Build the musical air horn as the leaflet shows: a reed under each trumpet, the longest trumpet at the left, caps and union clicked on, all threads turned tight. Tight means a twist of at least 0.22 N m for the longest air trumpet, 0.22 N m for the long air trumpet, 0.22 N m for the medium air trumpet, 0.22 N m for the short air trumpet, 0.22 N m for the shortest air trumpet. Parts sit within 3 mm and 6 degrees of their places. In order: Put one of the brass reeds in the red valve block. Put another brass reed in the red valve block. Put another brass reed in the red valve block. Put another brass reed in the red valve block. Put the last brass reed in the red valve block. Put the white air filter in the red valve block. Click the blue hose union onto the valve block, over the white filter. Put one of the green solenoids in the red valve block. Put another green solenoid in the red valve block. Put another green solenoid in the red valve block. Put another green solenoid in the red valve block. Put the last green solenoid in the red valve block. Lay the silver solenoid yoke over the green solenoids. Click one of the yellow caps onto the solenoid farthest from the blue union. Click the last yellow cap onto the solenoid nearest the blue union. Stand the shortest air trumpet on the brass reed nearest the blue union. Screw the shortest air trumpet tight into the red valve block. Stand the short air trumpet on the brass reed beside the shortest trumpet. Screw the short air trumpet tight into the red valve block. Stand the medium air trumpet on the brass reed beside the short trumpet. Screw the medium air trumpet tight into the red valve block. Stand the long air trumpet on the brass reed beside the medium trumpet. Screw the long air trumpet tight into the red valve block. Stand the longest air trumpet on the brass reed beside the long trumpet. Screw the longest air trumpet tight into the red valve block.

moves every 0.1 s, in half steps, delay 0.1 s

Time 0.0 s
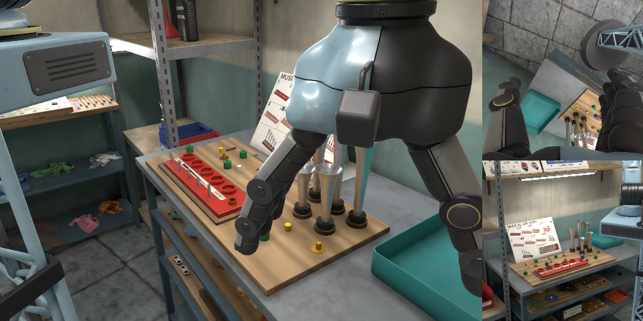C525 R524546311500600499411501546152t500408676i530590678m500590678r470590678e485384369

hold
Ri500503499r500503499
Ri500513494r500513494
Ri500520490r500520490
Ri500528483r500528483
Ri500522485r500522485
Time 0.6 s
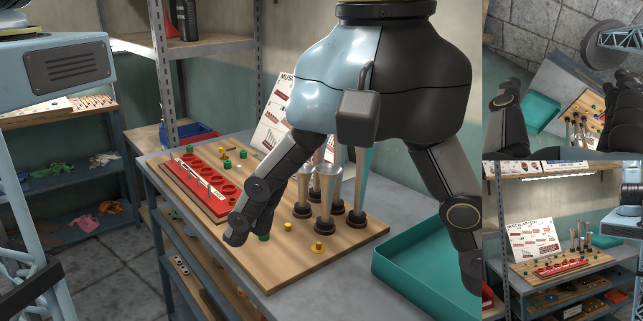C525 R524546311500600500411501546152t500408676i530611668m500590678r470611668e485384369

Ri500512491r500512491
Ri500506495r500506495
Ri500503497r500503497
hold
R500498500t500504500m500497500
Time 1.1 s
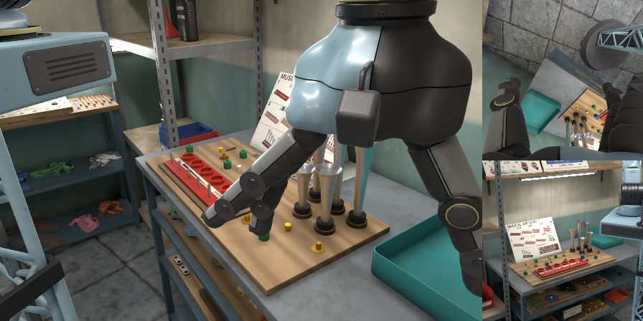C525 R524546311500600500411501546152t500407676i530623659m500590678r470623659e485384369

R500496500t500507500m500493500
Rt500510500m500490500
Rt500510499m500490499
Rt500510499m500490499
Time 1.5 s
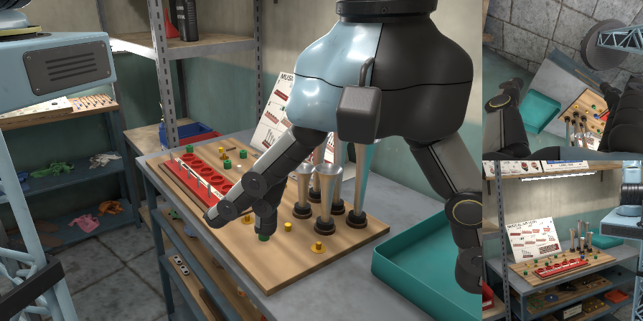C525 R524545311500600500411501546142t500416676i530621660m500581679r470621660e485384370

Rt500508500m500490500
Rt500507500m500490500
Rt500506500m500489500 B500500499
Rt500507500m500489500 B497500493
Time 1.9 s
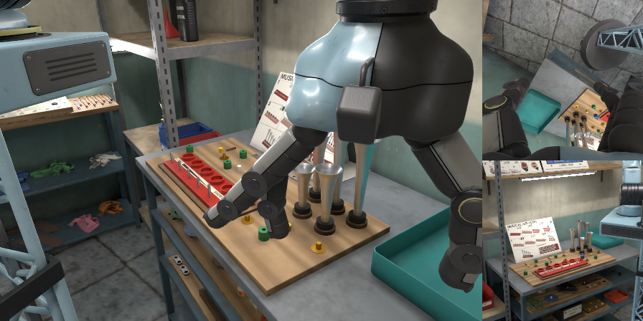C525 R524545311500600500411501546119t500426676i530621660m500568678r470621660e485384370

Rt500507500m500489500 B490500481
Rt500508499m500489500 B483500467
R496500494t500508500m500488500 B478501455
R496500496t500509499m500488497 B473501444
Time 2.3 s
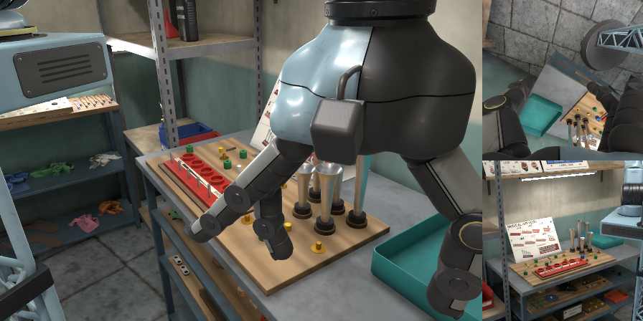C525 R517545299500600499415501552098t500434676i530621660m500555678r470621660e481384357

Rt500509500m500488492 B468502437
R498498498t500509500m500489487 B465502431
Rt500509500m500490485 B464502429
Rt500509500m500490490 B465502429
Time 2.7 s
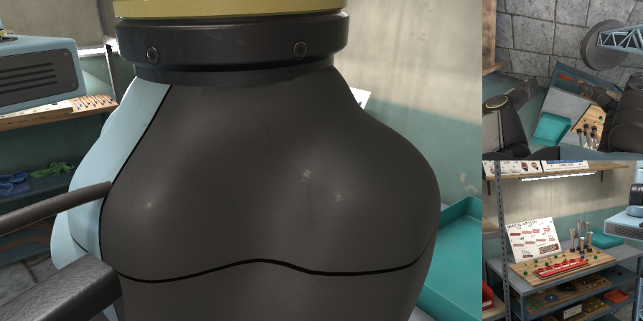C525 R493545266500600499426501567072t500443676i530621660m500538668r470621660e468384330

R500500502t500510495m500490495 B467502432
Rt500511490m500490499 B469502439
Rt500511486m500489500 B473502448
Rt500510486m500495500 B479501459
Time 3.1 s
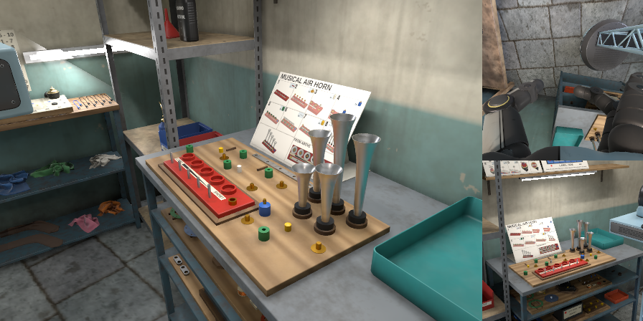C525 R463545239500600500440500580047t500456670i530621660m500526660r470621660e451384307

R502498504t500510491m500495500 B485501472
Rt500508496 B492500485
R504500504t500507499
Rt500506500
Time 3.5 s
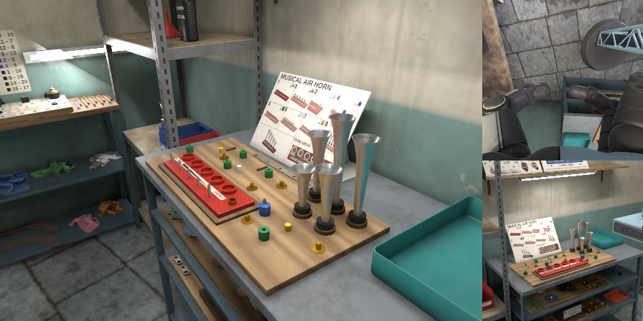C525 R450545231501600500446501584029t500468657i530621660m500521660r470621660e445384301

Rt500506501
Rt500506500
Rt500505500
Rt500501499m500498499
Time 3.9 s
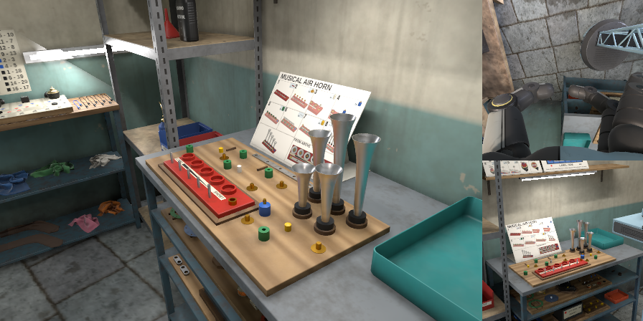C525 R451545231500600499446501584023t500474658i530621660m500520660r470621660e446384301

Rt500503498i500501499m500492496r500501499
Rt500502500i500504497m500501500r500504497
Rt500503499i500502498m500497499r500502498
Rt500501501i500504496m500504502r500504496
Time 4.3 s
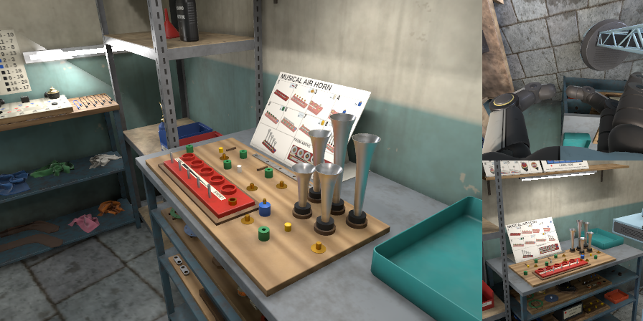C525 R451545231500600499446501584016t500477657i530622659m500517659r470622659e446384301

R500496502i500502498r500502498
R503478512
R508462527
R514456555
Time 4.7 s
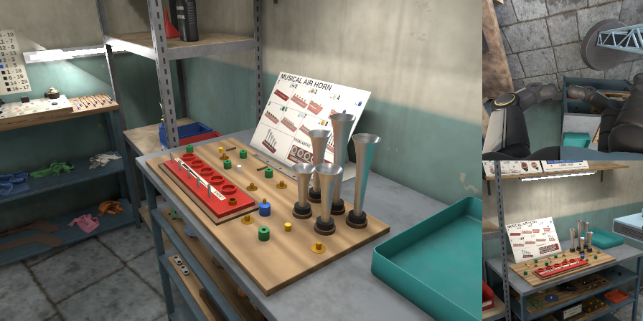C525 R451542233500600499446501584018t500478658i530624657m500519660r470624657e445381306

R520458579
R523466595
R523474603500498502500
R524480605500490502500
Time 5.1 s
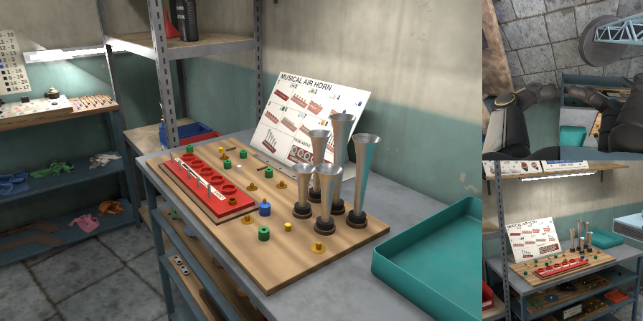C525 R455535247501600499446501584018t500478658i530624657m500519660r470624657e442374318

R524484607502480500500e464468563
R522486607502474500500e460470555
R520488605502470502500e460474553
R524490607502466502500e462476551
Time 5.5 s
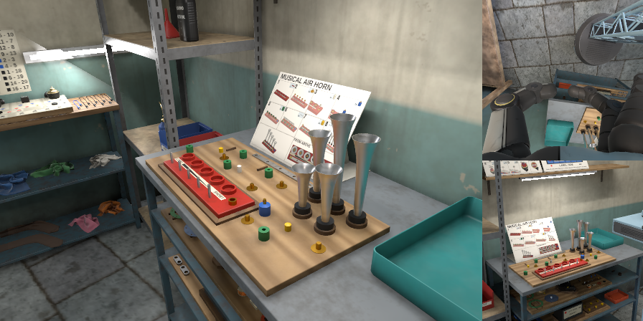C525 R460531272501600499434501575018t500478658i530624657m500519660r470624657e433366335

R524492607502464500500
R520492607502462500500
R520492607502460500500
R520492607502456500500
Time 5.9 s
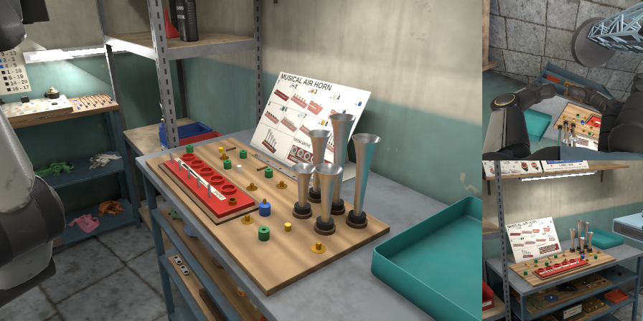C525 R465529295500600499416501555018t500478658i530624657m500519660r470624657e424362345

R520494607502454500500
R520496605502454500500
R520496607502452500500
R522494607502450502500
